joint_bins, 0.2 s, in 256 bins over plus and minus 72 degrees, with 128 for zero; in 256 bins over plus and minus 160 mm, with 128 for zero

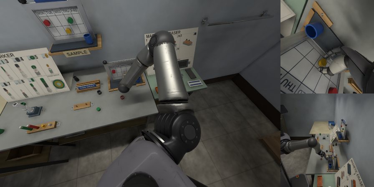R joints 119 37 19 115 -151 -62 -39, 532 -291 874, 85 -53 0, 0 0 -100, 33, tips 12 17 105, 20 62 106, 5 63 105, -9 34 55. Torso joints 753. Base. Head -43 59. Camera 101 -48 1410, 38 -35 -86, -68 -74 0

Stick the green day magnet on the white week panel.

129 128 129 132 131 126 129 106 128 128 128 128 128 128 128 128 128 128 128 128 128 128 128 128 128 128
